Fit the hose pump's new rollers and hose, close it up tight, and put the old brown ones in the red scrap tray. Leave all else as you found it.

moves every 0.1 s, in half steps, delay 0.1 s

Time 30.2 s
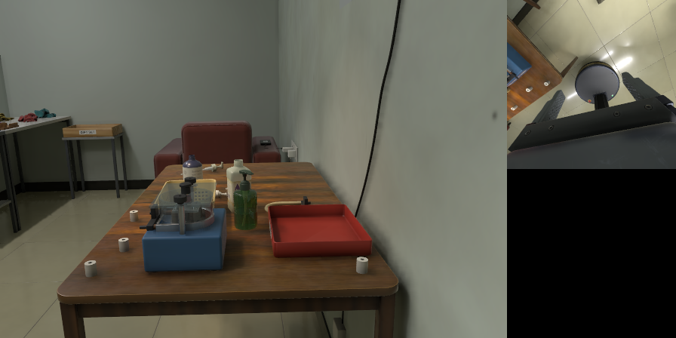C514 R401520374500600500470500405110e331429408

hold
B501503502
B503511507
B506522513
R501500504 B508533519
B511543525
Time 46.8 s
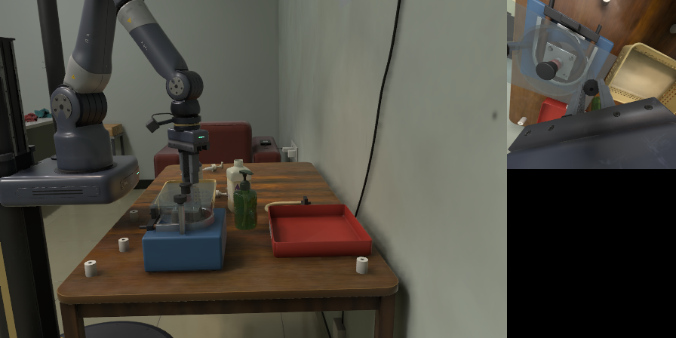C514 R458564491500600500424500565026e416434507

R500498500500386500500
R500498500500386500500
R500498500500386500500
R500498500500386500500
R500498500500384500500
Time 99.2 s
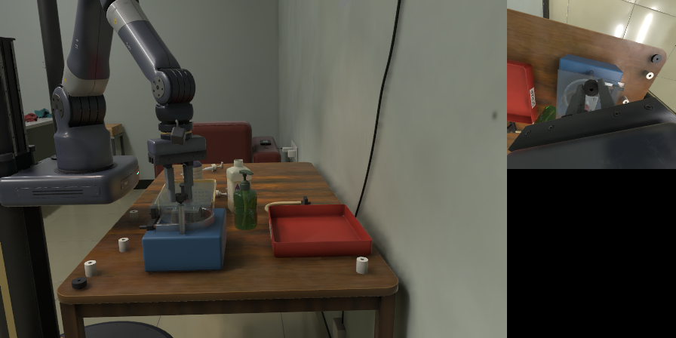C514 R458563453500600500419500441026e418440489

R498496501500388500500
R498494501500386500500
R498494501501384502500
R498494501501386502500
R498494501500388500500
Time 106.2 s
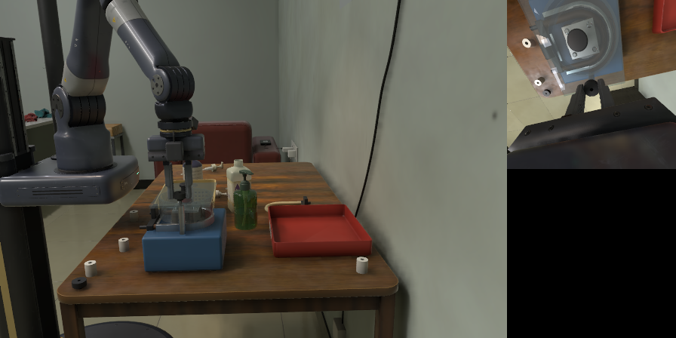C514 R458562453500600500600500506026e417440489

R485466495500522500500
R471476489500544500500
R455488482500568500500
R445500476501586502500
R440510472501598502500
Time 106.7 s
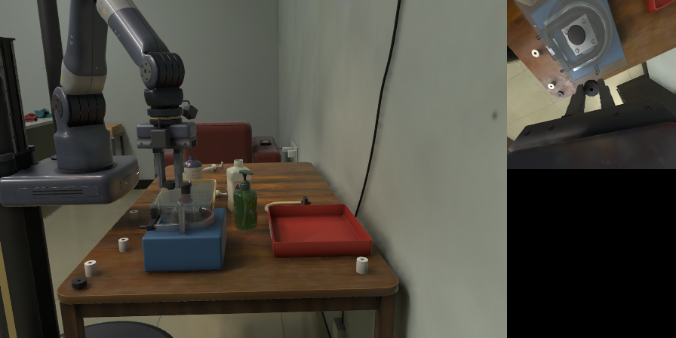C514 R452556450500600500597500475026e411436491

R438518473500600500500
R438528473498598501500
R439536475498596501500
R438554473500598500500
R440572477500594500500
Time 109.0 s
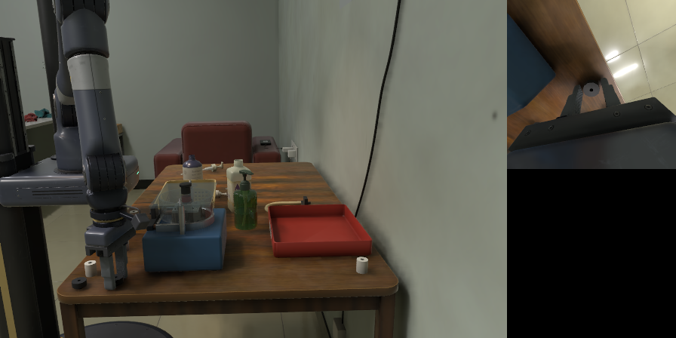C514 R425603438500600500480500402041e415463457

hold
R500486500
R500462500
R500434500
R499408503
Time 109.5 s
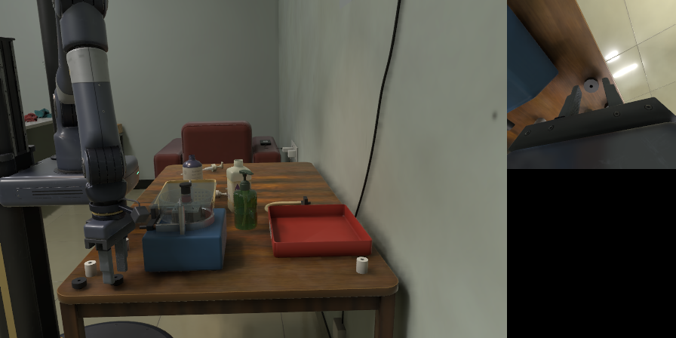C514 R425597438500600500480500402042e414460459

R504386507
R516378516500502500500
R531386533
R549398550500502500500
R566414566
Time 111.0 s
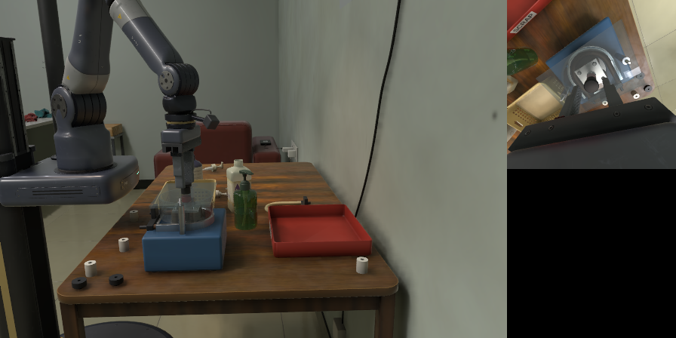C514 R458561472500600500475500403042e414435500

R498510501
hold
hold
hold
R500498500500500500460
R500498500500500500460
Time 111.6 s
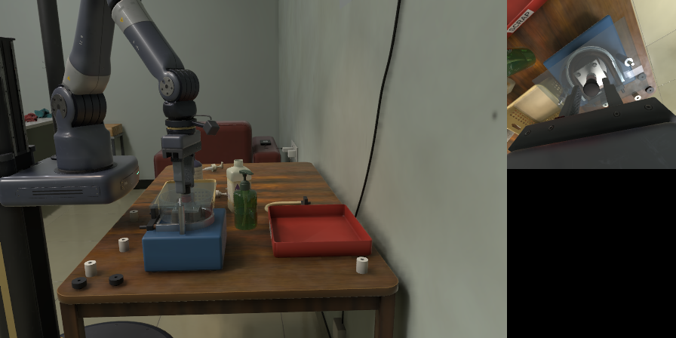C514 R458563472500600500475500403042e416436498

R500500500500500500462
hold
hold
hold
R500486500
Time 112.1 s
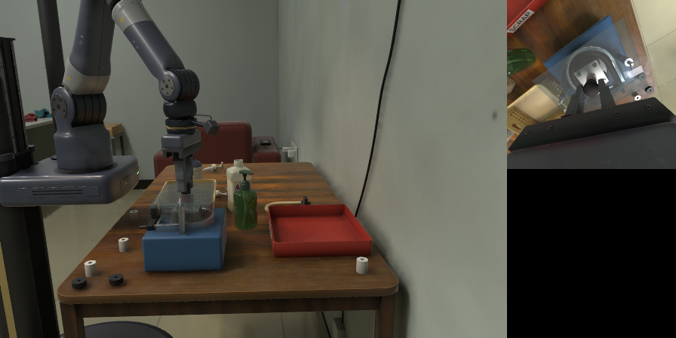C514 R458563472500600500475500403027e416436498

R499460498
R499430498
R500408500
R501408513500502500500
R499424538500504500500
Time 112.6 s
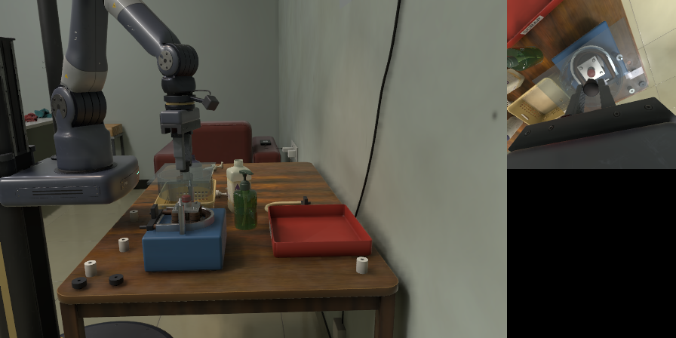C514 R458547472500600500475500403027e408432504

R499444567500506500500
R499454598500508500500
R499462618500510500500
R496470625502510499500
R495478623503510501500
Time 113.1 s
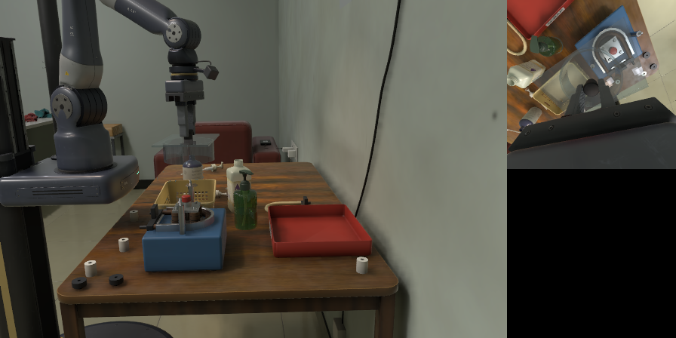C514 R457534495500600499468499405027e394427517

R494482626503510501500
R491486630502512499500
R488488627502512499500
R486490628502510499500
R484492625503510501500
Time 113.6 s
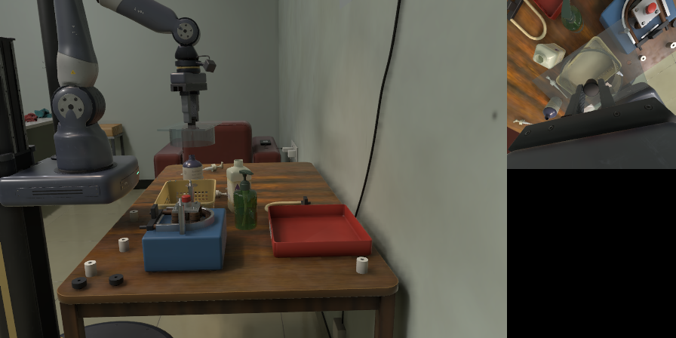C514 R455530529500600499459499409027e385426522

R480496627503512501500
R476498627503512501500
R472500627502512499500
R470504624500510500500
R465508624501510502500
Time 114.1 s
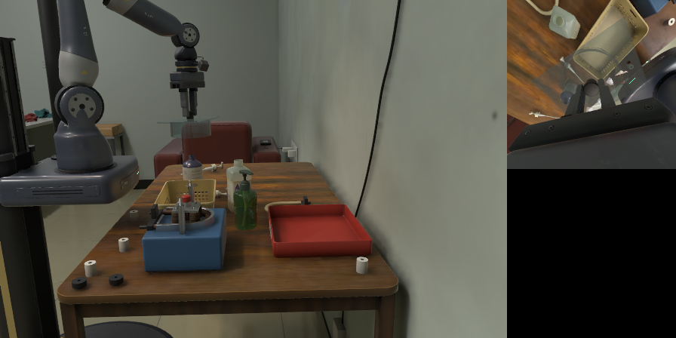C514 R448529562500600499449500414027e386426525

R462508623503512501500
R460512620503512501500
R457516617503510501500
R452520617502510499500
R451524616502512499500
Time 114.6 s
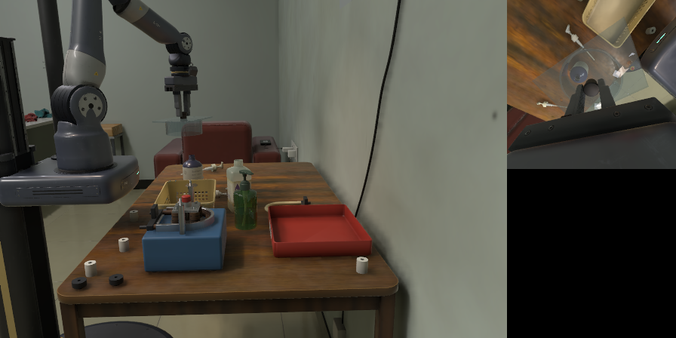C514 R436533598500600500440500420027e395429540

R450530614501512502500
R450536610501510502500
R450548605502510499500
R452562601502510499500
R459578586503508501500
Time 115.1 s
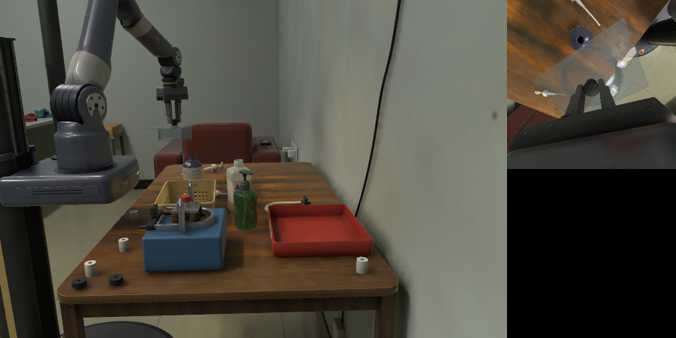C514 R424543624500600499433500426027e397435558

R470598564503506501500
R481610539
R493610516
R501608502
R501602497
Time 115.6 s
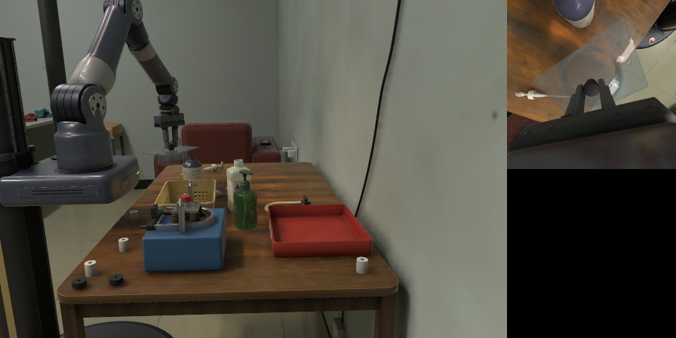C514 R418570636500600500431500428027e400449579

R501582497
R501558497
R501536497
R499524498
R499514498
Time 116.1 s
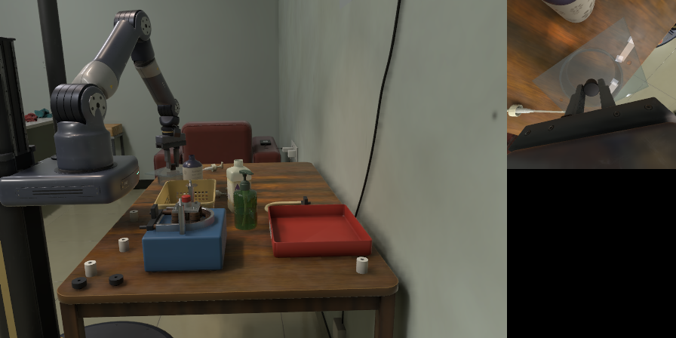C514 R418587636500600500431500428027e403459589

hold
R501500497
hold
hold
R501502497500500500515
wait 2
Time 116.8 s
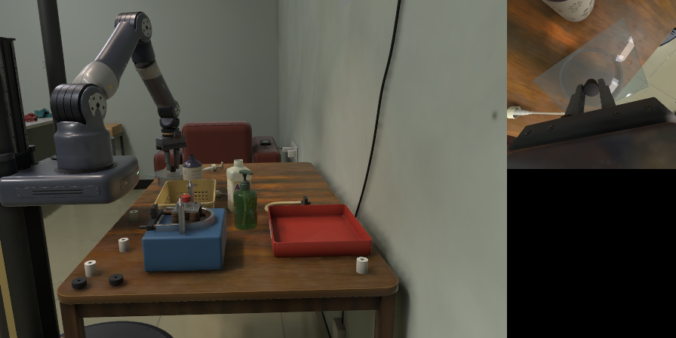C514 R418589636500600500430500428031e404461590

hold
R499482498
R499452498
R506422490
R514402471
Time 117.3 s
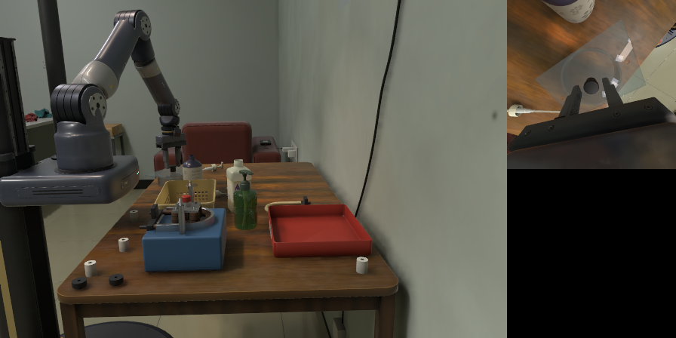C514 R418584636500600500431500428042e403458588

R525402447500498500500
R537414423500496500500
R546434407498496501500
R550448395498496501500
R551458388499494498500
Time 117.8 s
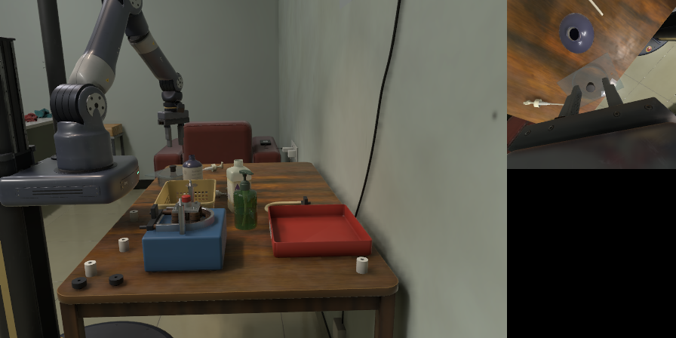C514 R426561621500600501432500427042e402441568

R550466386499494498500
R549474384500494500500
R549480384498494501500
R547484381497494499500
R543486378499494498500
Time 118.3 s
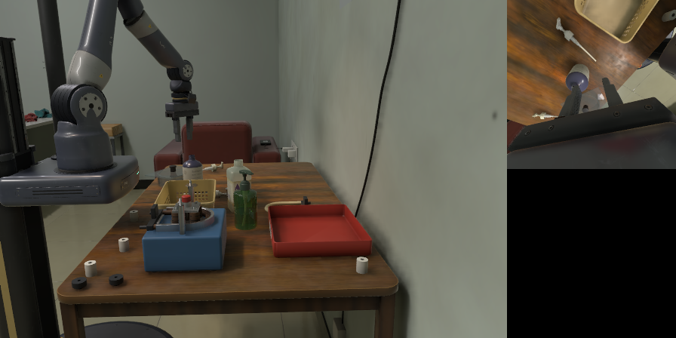C514 R439553591499600501436500423042e403432547

R539490379499494498500
R537494375
R534496374498494501500
R530498372498494501500
R526500372497494499500
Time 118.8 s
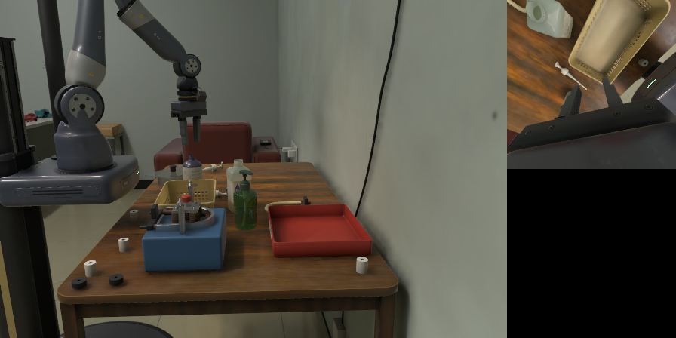C514 R450550558499600501440500420042e401428532

R523502371499494498500
R520504371499494498500
R516508371497494499500
R513512370497494499500
R511512371497494499500
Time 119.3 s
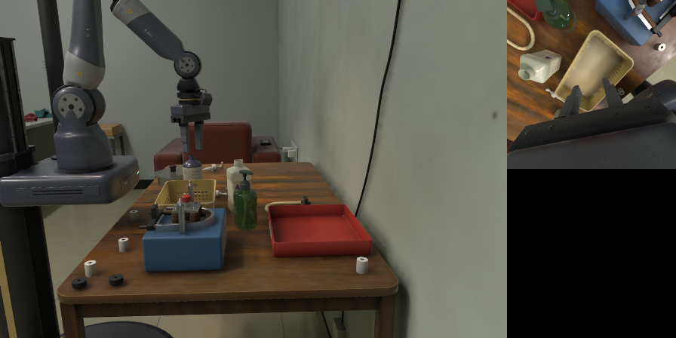C514 R455551524500600501444501417042e401428522

R509514370
R506518370498494501500
R505522372498494501500
R504528375497494499500
R503534390
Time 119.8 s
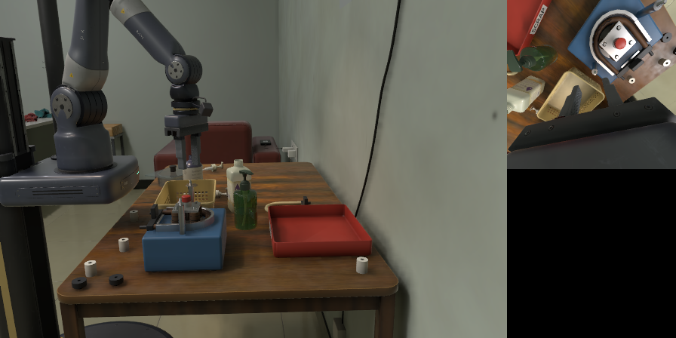C514 R457555491500600501448501414042e409431510

R501540414497496499500
R500546447
R500550477
R501540495
hold
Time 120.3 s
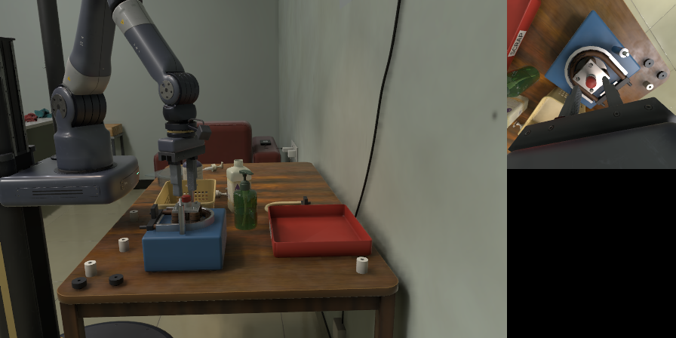C514 R458566471500600500451500413042e418438497

R498504501
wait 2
R500500500500500500460
R500500500500500500460
R500498500500500500460
hold
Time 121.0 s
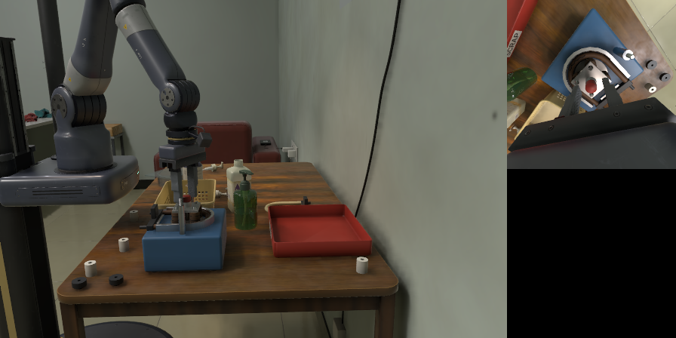C514 R458569472500600500451500413042e420439496

hold
R500500500500500500468
hold
hold
R499494498
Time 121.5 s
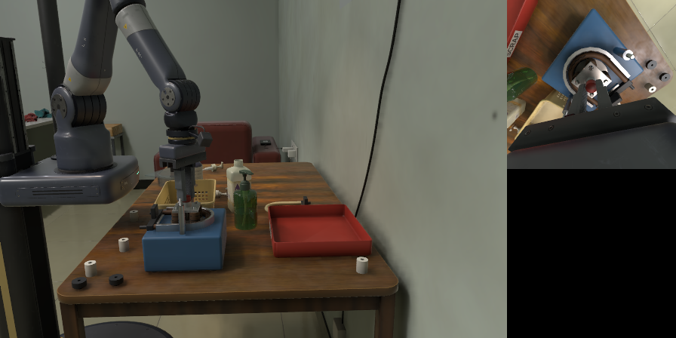C514 R458569472500600500451500413019e420439496

R499484498
R499468498
R500452500
R507464496
R524482486
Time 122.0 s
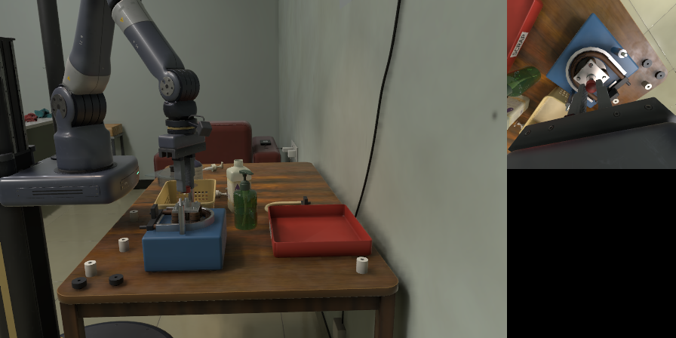C514 R458562471500600500451500413019e417436498

R547504473
R569526463
R582546455
R584560454
R579568457
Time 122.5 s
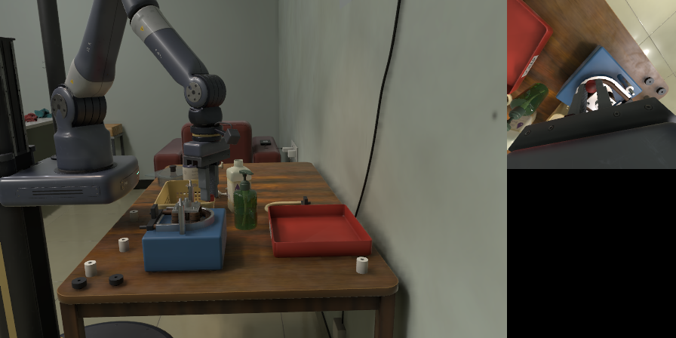C514 R475568462499600500451500413019e426443493

R574574460
R569584463
R558590469
R542590476
R524578486
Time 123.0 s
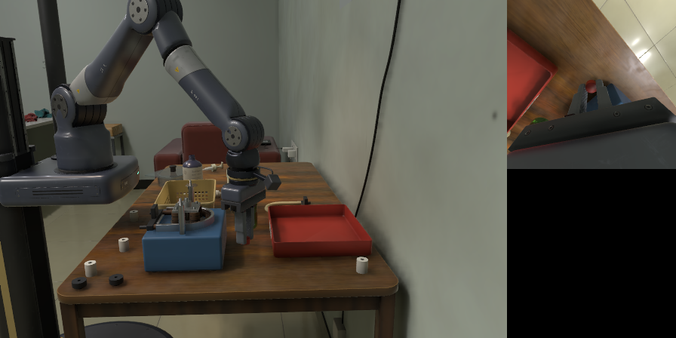C514 R494592452499600500451500413019e447470480

R510562494
R502542499
R498526501
hold
hold
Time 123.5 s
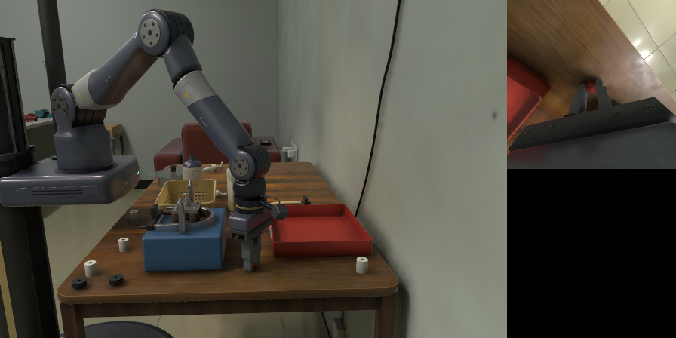C514 R495602451500600500451500413019e451477478

R498504501500500500516
hold
hold
hold
R498494501
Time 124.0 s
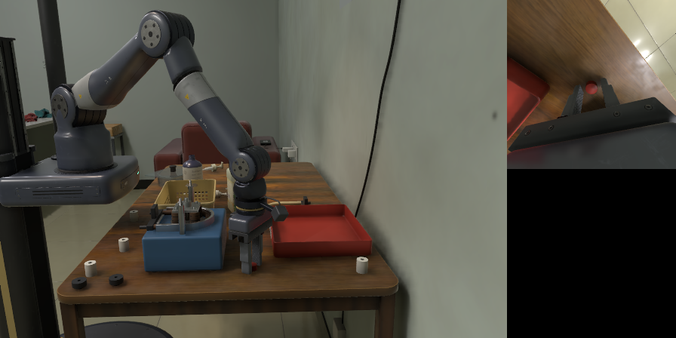C514 R495603451500600500451500413035e451478478

R498474501
R497450502
R486420508500494500500
R470400515500488500500
R450398526500480500500
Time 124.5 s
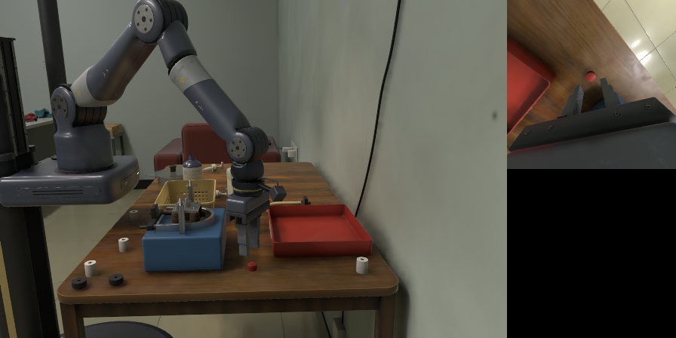C514 R492587453500600500455500411035e445465482

R431408537500474500500
R418422545500468500500
R409432550501464502500
R404446553501462502500
R404460550501462502500
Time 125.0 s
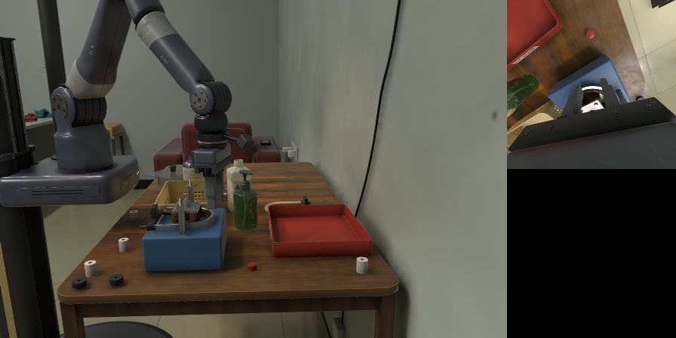C514 R470567465500600500483500401035e426443493

R422482540500468500500
R444506530500478500500
R471532517501488502500
R491546505
R500534500
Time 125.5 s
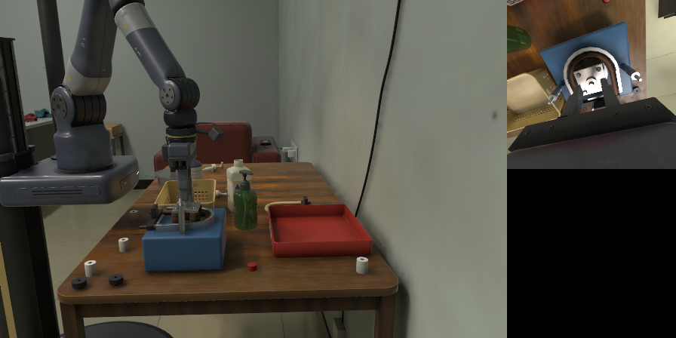C514 R458569472500600500501500400035e420438496

hold
hold
hold
R500500500500500500464
hold
hold
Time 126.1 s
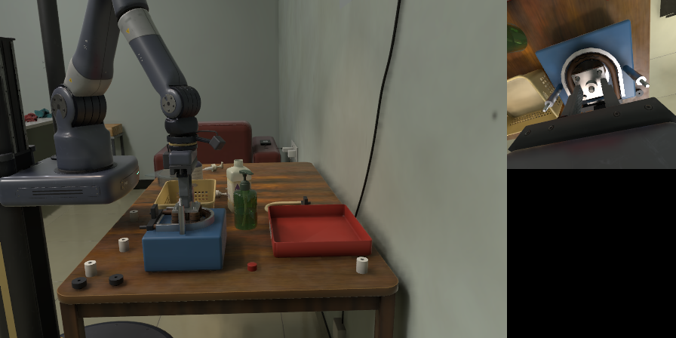C514 R458572472500600500501500400033e423441494

hold
hold
hold
R497496499
R497484499
R500468500
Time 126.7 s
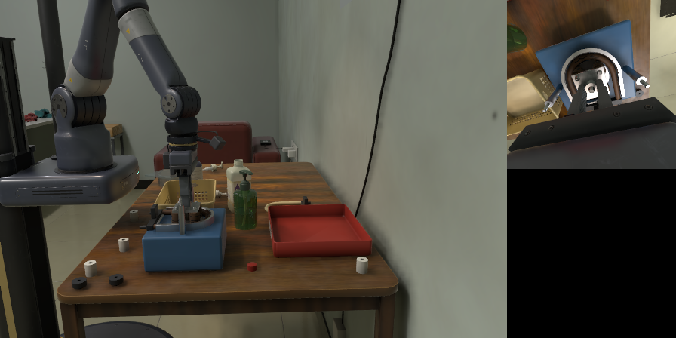C514 R458572472500600500501500400021e423441494

R500454500
R503448501
R526452501
R559468503
R594496503
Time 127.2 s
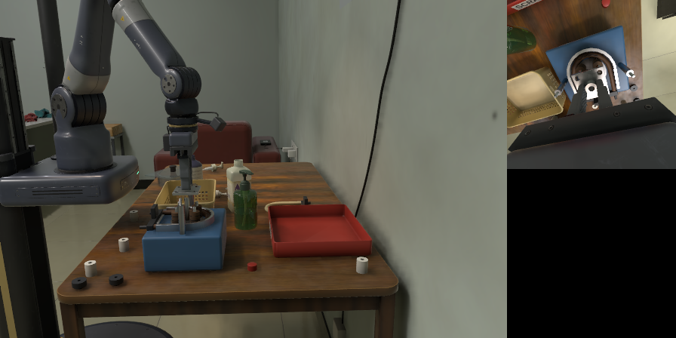C514 R462560472500600500501500400021e418436500

R614528506
R607566505
R592596503
R566618503
R543626503
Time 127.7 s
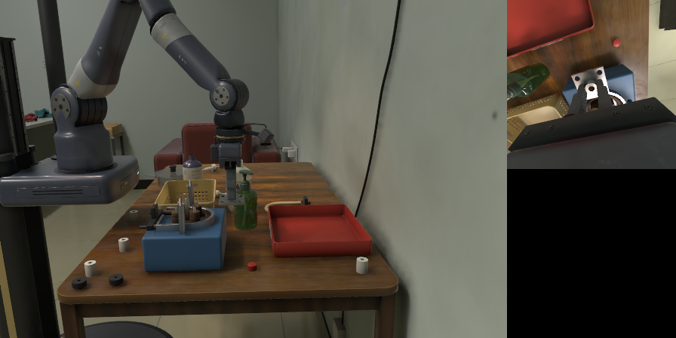C514 R486572473499600500501500400021e437450496

R522614501
R507596500
R500566500
R497538499
R497516499
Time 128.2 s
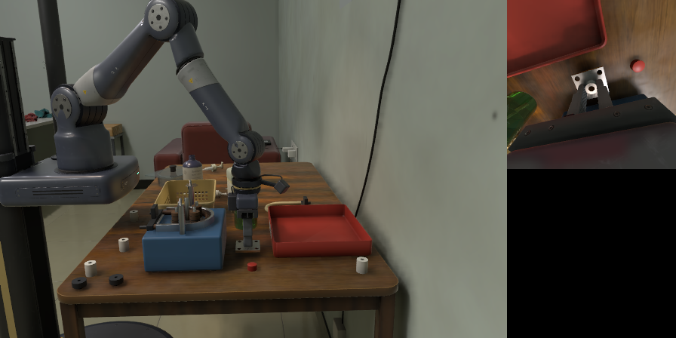C514 R493599473499600500501500400021e452469491

hold
hold
R498502501500500500515
hold
hold
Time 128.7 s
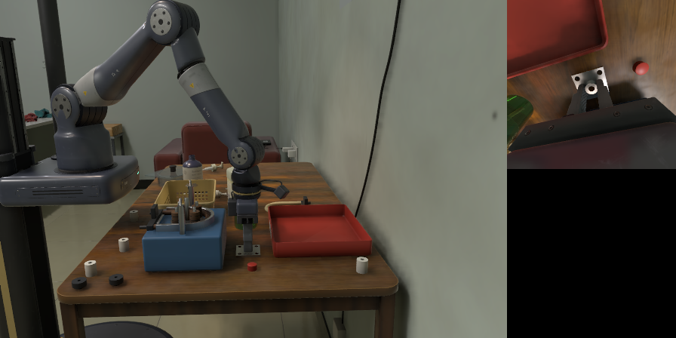C514 R493601473500600500501500400026e453471490

hold
R497486499
R497464499
R492434498499496498500
R479406496500488500500
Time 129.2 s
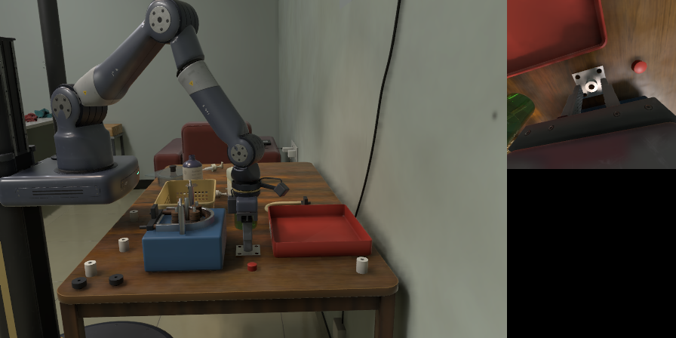C514 R493598473500600500501500400036e452468491

R457392493500476500500
R434396490500464500500
R416408486500454500500
R403422484501446502500
R393442483501442502500
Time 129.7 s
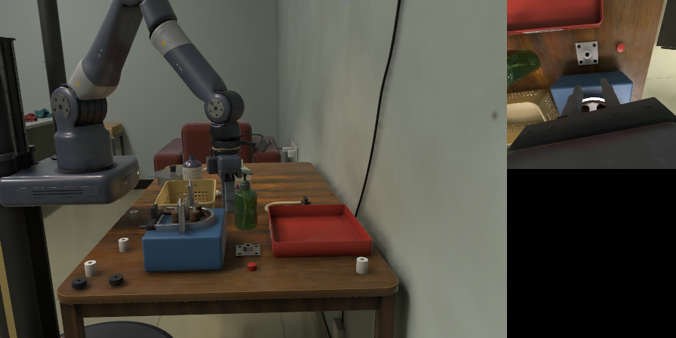C514 R480573471501600500527500404036e434448494

R391464482500440500500
R403494484500446500500
R434530490499462503500
R462550494499478503500
R485548497
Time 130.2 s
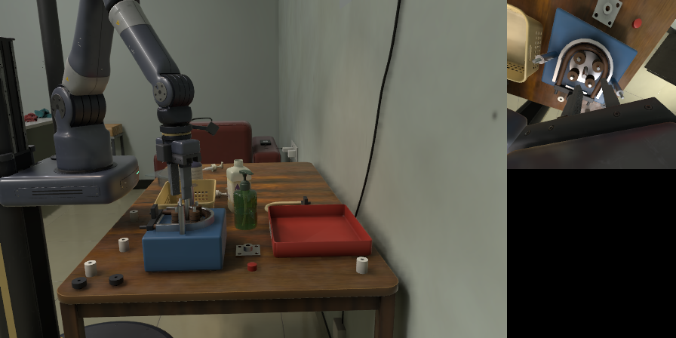C514 R454569466500600500570500429036e419439492

R497538499
R500532500
R500522500
hold
hold
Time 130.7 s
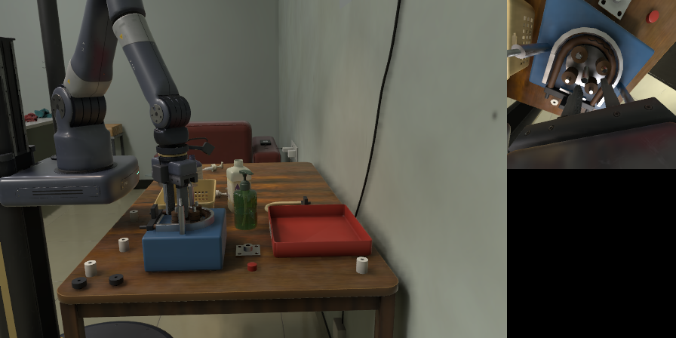C514 R453577466500600500572500430036e423443489

R498500501
hold
R498500501500500500464
hold
R500498500
hold
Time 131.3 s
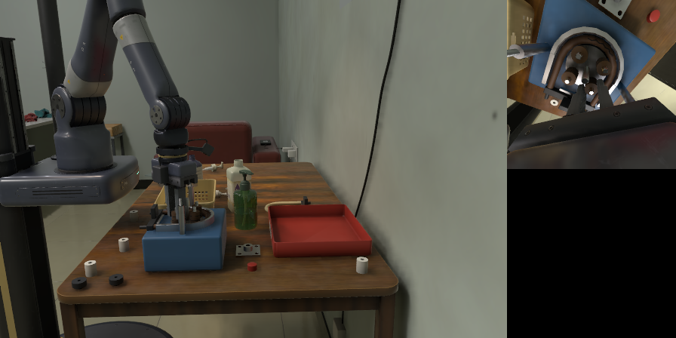C514 R453578466500600500571500430022e424443489

hold
hold
R500486500
R500464500
R500440500
R500422500
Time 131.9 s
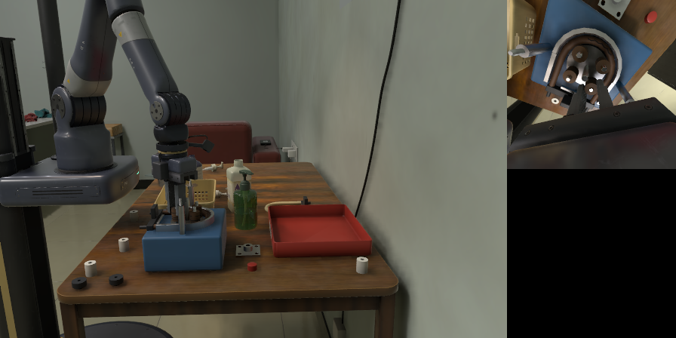C514 R453574466500600500571500430022e421441491

R511426503500504500500
R533452509500512500500
R566484515500522500500
R595510521500534500500
R614524526502540499500
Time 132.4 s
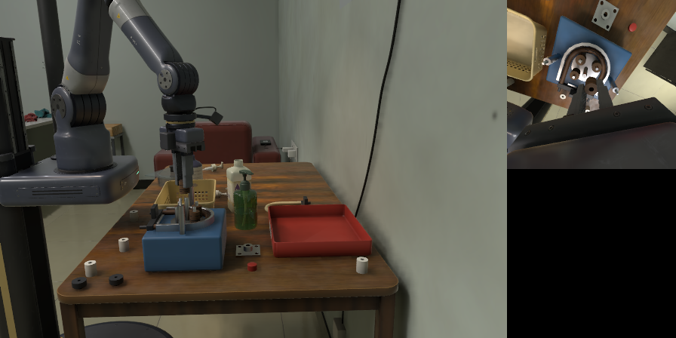C514 R460560468500600500565500424022e416436498

R620534528501542497500
R620540528499542498500
R618542529499542498500
R618546529502542499500
R617550527501542497500
